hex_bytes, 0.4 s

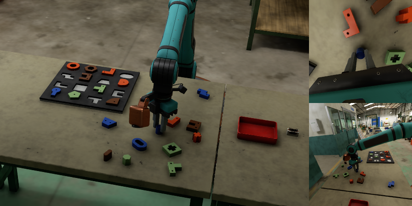R 80 1010 1389, 0 100 0, 71 0 -70, 24. Camera 1040, 3 55 84, 100 -6 0

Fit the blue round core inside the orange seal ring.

81866462B800800800FEE
